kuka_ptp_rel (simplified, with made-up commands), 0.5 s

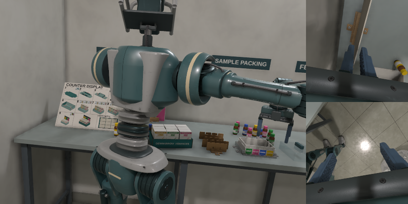R joints 112 98 -112 118 -92 91 -159, 318 -452 195, -1 0 -100, 0 -100 0, 90. L joints 88 18 -96 10 96 -88 -68, 642 368 184, -1 0 -100, -87 -50 1, 13. Torso joints 489. Base. Camera -642 -494 482, 81 54 -21, 57 -82 7

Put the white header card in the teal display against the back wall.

R: PTP_REL {A1 0.04, A2 -0.01, A3 0.05, A4 -0.21, A5 0.10, A6 0.07, A7 -0.20}
L: PTP_REL {A1 -1.66, A2 -1.84, A3 0.20, A4 -3.54, A5 0.11, A6 1.25, A7 -1.70}
L: GRIP(8.3)
SET_torso({t1 -1.0})
